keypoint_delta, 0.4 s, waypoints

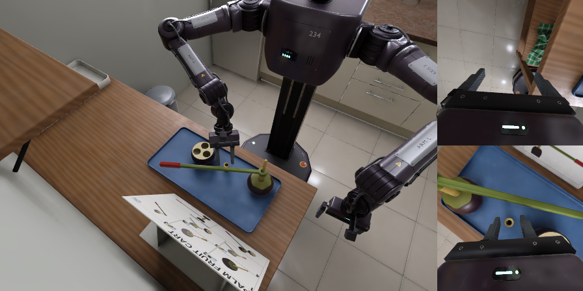R 3 806 494, 4 87 -49, -100 0 -9, 43. L 371 821 255, 0 100 0, -86 0 50, 110. Base. Camera 881, -2 82 58, 100 3 0

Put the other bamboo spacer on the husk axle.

R504545499 L500500500500500500500500500 B500500500
